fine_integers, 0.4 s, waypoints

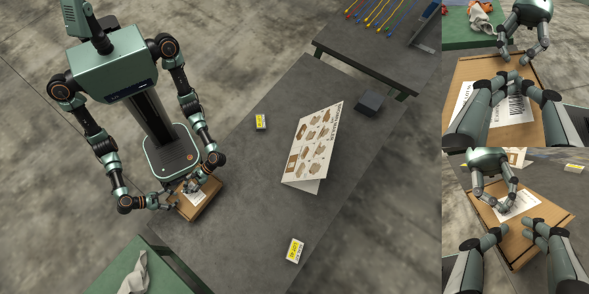R 599 -33 900, 17 86 -49, 98 -18 1, 21, tips 0 -19 145, 12 18 147, -12 19 147. L 587 31 899, 14 -86 -50, -99 -16 0, 0, tips 0 6 145, 12 -3 146, -12 -1 144. Base. Camera 962 120 2093, -39 13 -91, 44 90 -6
59905,-3322,89982,-17428,-14572,-10308,2052,0,-1941,14512,1152,1778,14696,-1152,1863,14675,58703,3076,89898,17282,-14726,10059,0,0,645,14474,1152,-306,14631,-1151,-126,14391,0,0,0

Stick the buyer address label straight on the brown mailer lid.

59946,-3326,89206,-17523,-14520,-10138,2452,0,-1957,14514,1152,1766,14700,-1152,2615,14934,65204,5538,89671,17335,-14713,9966,54,0,475,14409,1152,-273,14558,-1152,-334,14541,-5,2,4
